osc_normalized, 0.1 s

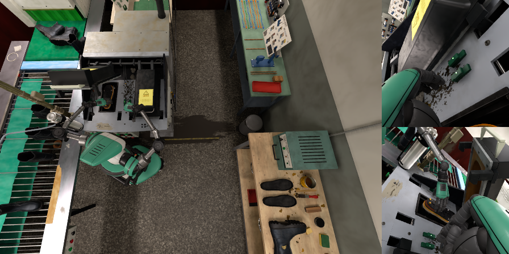R 452 68 1192, 6 25 -97, -26 94 23, 0, tips 21 44 80, 18 47 124, 6 44 74, -10 40 66, -22 39 59. L 438 496 922, 32 28 -90, -68 74 -1, 96, tips 16 12 123, 21 -106 124, 4 -106 126, -13 -107 121, -28 -103 103. Base. Camera 265 -634 2448, 25 12 -96, 48 -88 1

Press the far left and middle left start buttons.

[0.000, 0.000, 0.000, 0.000, 0.000, 0.000, 1.00, 0.000, 0.000, 0.000, 0.000, 0.000, 0.000, 0.000, 0.000, 0.000, 0.000, 0.000, 0.000, 0.000, 0.000, 0.000, 0.000, 0.000, 0.000, 0.000, 0.000, 0.000, -1.00, 0.000, 0.000, 0.000, 0.000, 0.000, 0.000, 0.000, 0.000, 0.000, 0.000, 0.000, 0.000, 0.000, 0.000, 0.000, -0.034, -0.035, 0.048]
